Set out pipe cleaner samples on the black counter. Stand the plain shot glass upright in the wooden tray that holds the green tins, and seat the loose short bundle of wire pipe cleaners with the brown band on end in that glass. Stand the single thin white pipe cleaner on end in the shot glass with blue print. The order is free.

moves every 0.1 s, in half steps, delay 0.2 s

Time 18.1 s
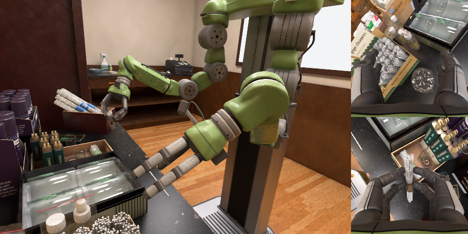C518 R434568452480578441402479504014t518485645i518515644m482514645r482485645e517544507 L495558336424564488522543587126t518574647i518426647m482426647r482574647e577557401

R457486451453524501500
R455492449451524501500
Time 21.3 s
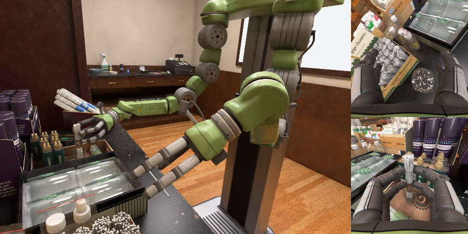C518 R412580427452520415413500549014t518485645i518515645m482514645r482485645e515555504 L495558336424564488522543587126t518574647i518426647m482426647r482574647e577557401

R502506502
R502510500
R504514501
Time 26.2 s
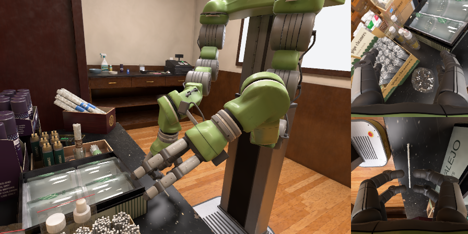C518 R493598396488597520414500450015t518484630i518514630m482514630r482485630e525529457 L495558335424564488522543587126t518574647i518426647m482426647r482574647e577557401

Rm500501500r500499500
hold
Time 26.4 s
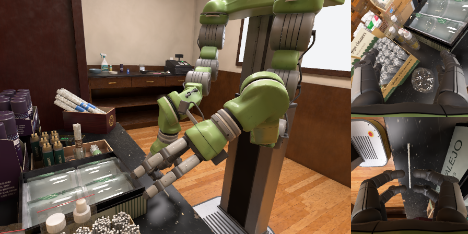C518 R493598397488597520414500449015t518484631i518515630m482515631r482485631e525529457 L495558336424564488522543587126t518574647i518426647m482426647r482574647e577557401

hold
R499498504
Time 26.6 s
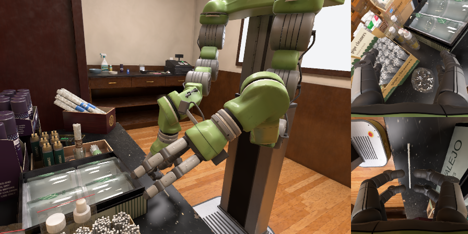C518 R493598396488597519414500449016t518484631i518516631m482516631r482484631e525529457 L495558336424564488522543587126t518574647i518426647m482426647r482574647e577557401

hold
R499498504
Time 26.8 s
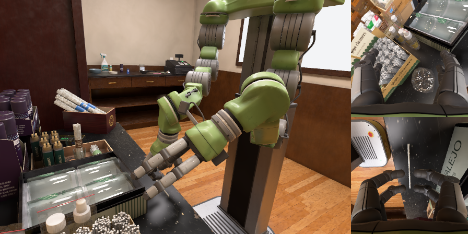C518 R493598396488597519414500449016t518484631i518516631m482516631r482484631e525529457 L495558335424564488522543587126t518574647i518426647m482426647r482574647e577557401

hold
hold
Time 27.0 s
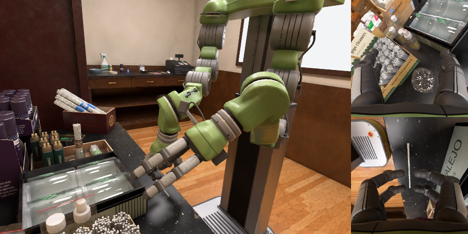C518 R493598397488597519414500450016t518484631i518516631m482516631r482484631e525529458 L495558336424564488522543587126t518574647i518426647m482426647r482574647e577557401

R499510504e498510498 Le498498498
R499526508
R501538508
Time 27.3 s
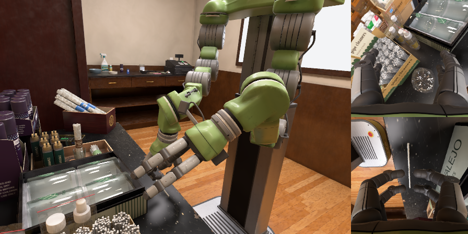C518 R493598397488597519414500450016t518484631i518516631m482516631r482484631e525529458 L495558335424564488522543587126t518574647i518426647m482426647r482574647e577557401

R501544508
R501536506
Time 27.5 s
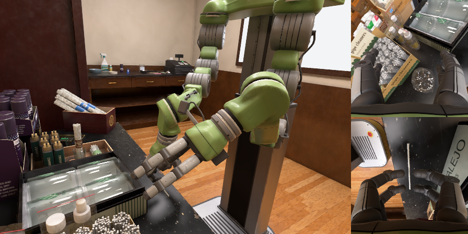C518 R493601397488597519414500450016t518484631i518516631m482516631r482484631e525531458 L495558335424564488522543587126t518574647i518426647m482426647r482574647e577557401

R500526502
R500516502
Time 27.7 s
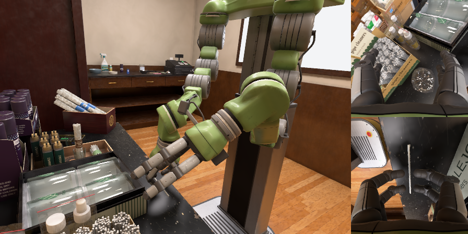C518 R493606398489597520414500450016t518484631i518516631m482516631r482484631e525533458 L495558335424564488522543587126t518574647i518426647m482426647r482574647e577557401

R501512504
R502506502
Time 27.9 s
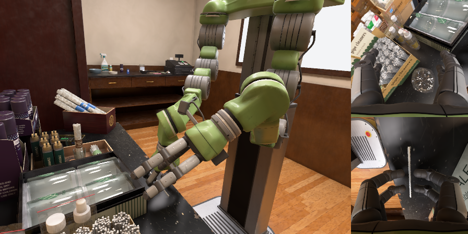C518 R493609398489597520414500450016t518484631i518516631m482516631r482484631e525533457 L495558335424564488522543587126t518574647i518426647m482426647r482574647e577557401

hold
hold
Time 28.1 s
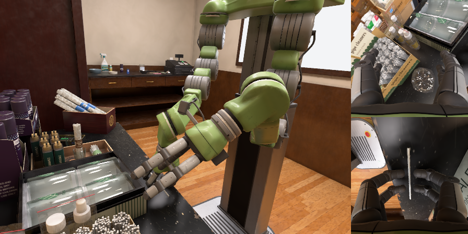C518 R493610398488597519414500449015t518484630i518516630m482516631r482484631e525534457 L495558336424564488522543587126t518574647i518426647m482426647r482574647e577557401

hold
Rt500504501i500496501m500495500r500505500
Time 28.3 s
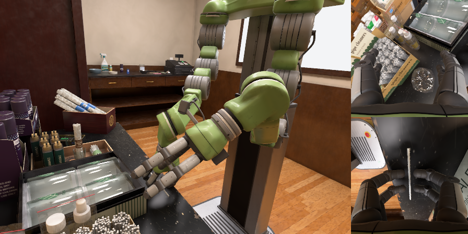C518 R493610398489598519414500449015t518485630i518515630m482516631r482484631e524534457 L495558336424564488522543587126t518574647i518426647m482426647r482574647e577557401

hold
R501504504502502500500t500504501i500496501m500495500r500505500
Rt500503501i500496501m500495500r500505500
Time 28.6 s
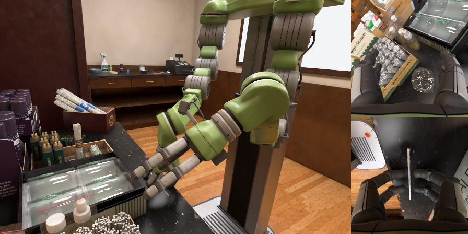C518 R493610397489598519414500449014t518485630i518515630m482515631r482485631e524534457 L495558336424564488522543587126t518574647i518426647m482426647r482574647e577557401

Ri500496501m500495500r500505500
Rt500503501i500496501m500495500r500505500
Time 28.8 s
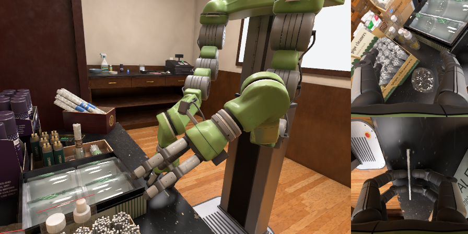C518 R493610397489598519413500450007t518489630i518512630m482511631r482488631e524533457 L495558335424564488522543587126t518574647i518426647m482426647r482574647e577557401

Rt500503501i500496501m500495500r500505500
Rt500503501i500496501
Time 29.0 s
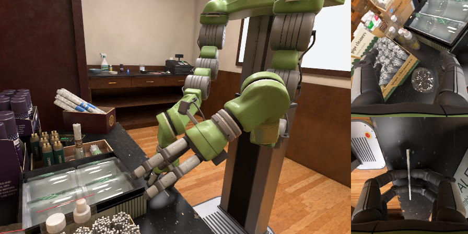C518 R493610397489598519413500450003t518490630i518510630m482509631r482491631e524533457 L495558335424564488522543587126t518574647i518426647m482426647r482574647e577557401

Rt500499500i500500501m500499499r500501499
Rt500501499i500497498m500496497r500504497
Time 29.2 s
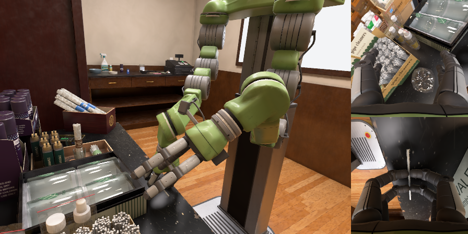C518 R493610397489598519413500450000t518492630i518508630m482507631r482493631e524533457 L495558335424564488522543587126t518574647i518426647m482426647r482574647e577557401

Rt500502498i500495497m500494496r500506496
hold
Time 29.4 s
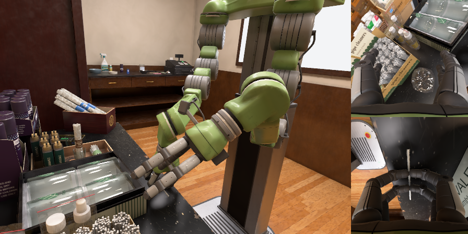C518 R493610397489598519413500450000t518492631i518507631m482507632r482493632e524533457 L495558336424564488522543587126t518574647i518426647m482426647r482574647e577557401

hold
hold
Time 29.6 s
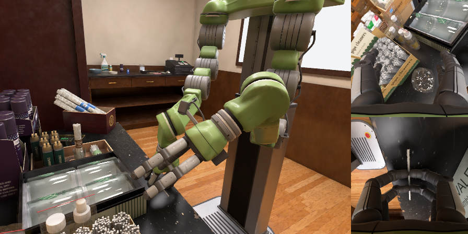C518 R493610397489598519413500450000t518492630i518507630m482506631r482494631e524533457 L495558335424564488522543587126t518574647i518426647m482426647r482574647e577557401

R501492506
R501476506500500500500
R502450502492506503500i500496498
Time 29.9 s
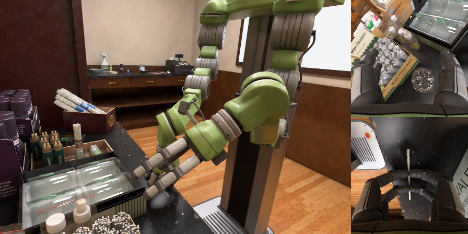C518 R493610397489598519413500450000t518492630i518507630m482506631r482494631e524533457 L495558335424564488522543587126t518574647i518426647m482426647r482574647e577557401

R501430504483512504500t500501499i500498499m500496498r500504498
R501410508475518504500t500502499
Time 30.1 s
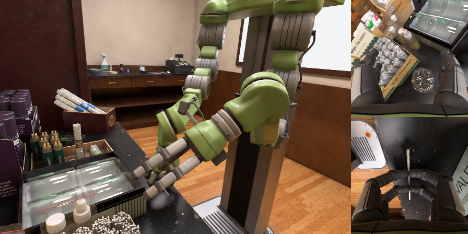C518 R493608398489598519413500450000t518492630i518507630m482506631r482494631e525533458 L495558335424564488522543587126t518574647i518426647m482426647r482574647e577557401

R497398510471522506500i500497498
R486396512469522506500i500496498m500495497r500505497e505502551
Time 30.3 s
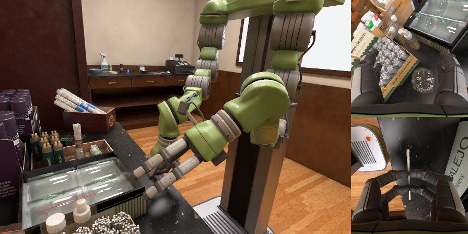C518 R493601397488598513411495454000t518492630i518507630m482506631r482494631e526534462 L495558335424564488522543587126t518574647i518426647m482426647r482574647e577557401

R473400518469522506500t500503499m500494497r500506497e501504547
R454408528469522506500e495506546
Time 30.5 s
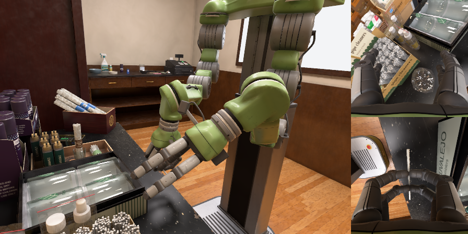C518 R492590398486599503408488462000t518492630i518507630m482506631r482494631e527534469 L495558336424564488522543587126t518574647i518426647m482426647r482574647e577557401

R438420533467522505500t500503498i500495497
R425440542467524505500
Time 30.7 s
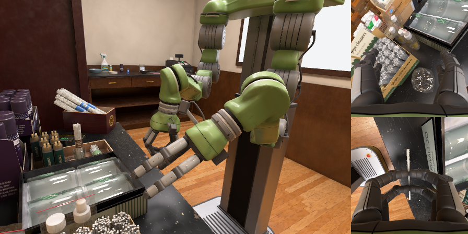C518 R491581399485599495406484469000t518492630i518507630m482506631r482494631e528535474 L495558336424564488522543587126t518574647i518426647m482426647r482574647e577556401

R416456548469524506500t500503498
R412472552469522506500
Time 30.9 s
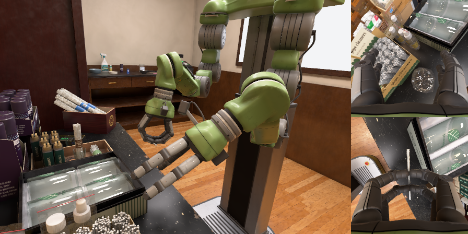C518 R483570402481596481404478482000t518492630i518507631m482506631r482494631e527536479 L495558335424564488522543587126t518574647i518426647m482426647r482574647e577557401

R408480551469522506500
R408486551469522508500
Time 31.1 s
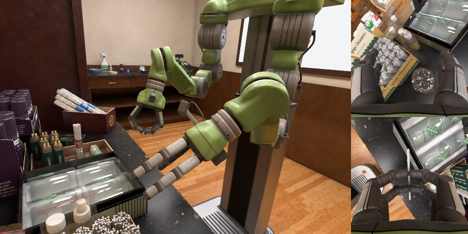C518 R474565407477593471404474494000t518492630i518507630m482506631r482494631e526538485 L495558335424564488522543587126t518574647i518426647m482426647r482574647e577557401

R408486551467522507500
R408486551467522507500
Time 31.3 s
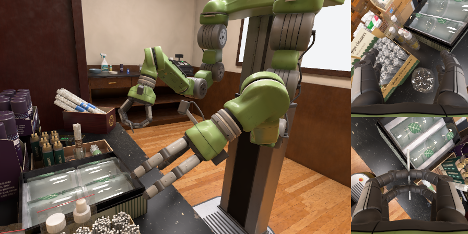C518 R463563412473589463404473505000t518492630i518507630m482506631r482494631e524540490 L495558336424564488522543587126t518574647i518426647m482426647r482574647e577557401

R408486551469524508500
R410486551469524508500
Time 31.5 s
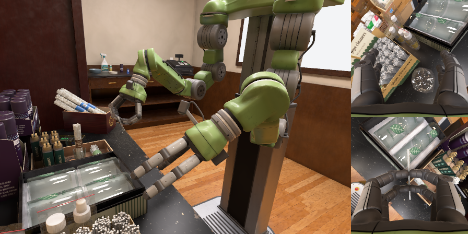C518 R453561417468583454405472516000t518492630i518507630m482506631r482494631e524542494 L495558336424564488522543587126t518574647i518426647m482426647r482574647e577557401

R410488549467522507500
R408488549467522507500
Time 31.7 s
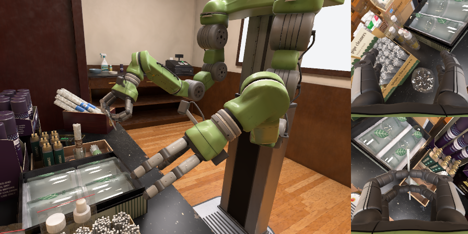C518 R442559423461576448408473528000t518492630i518507630m482506631r482494631e522544498 L495558336424564488522543587126t518574647i518426647m482426647r482574647e577557401

R408488549467524507500
R410490549469524508500
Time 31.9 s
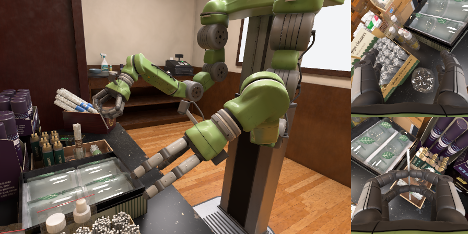C518 R432558428455568442411475539000t518492630i518507630m482506631r482494631e521545500 L495558336424564488522543587126t518574647i518426647m482426647r482574647e577557401

R410496549469522508500
R408504547467522507500
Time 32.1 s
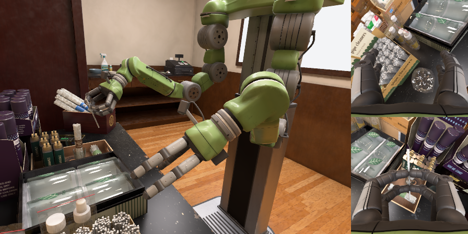C518 R421556433449560438416478549000t518492630i518507630m482506631r482494631e519546502 L495558336424564488522543587126t518574647i518426647m482426647r482574647e577557401

R410516545467524507500
R419530543469522506500
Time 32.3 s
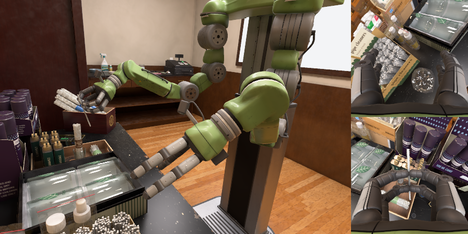C518 R411555438442551436421483558000t518492630i518507630m482506631r482494631e516547504 L495558336424564488522543587126t518574647i518426647m482426647r482574647e577557401

R432540537473520506500
R452540525479516505500
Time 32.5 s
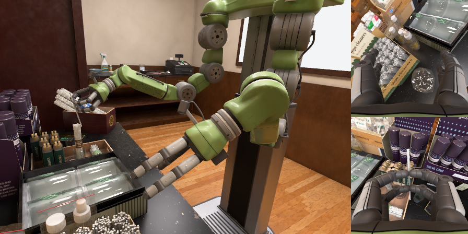C518 R401557443436542436426489567000t518492630i518507630m482506631r482494631e513548505 L495558336424564488522543587126t518574647i518426647m482426647r482574647e577557401

R474532514485512504500
R489518506
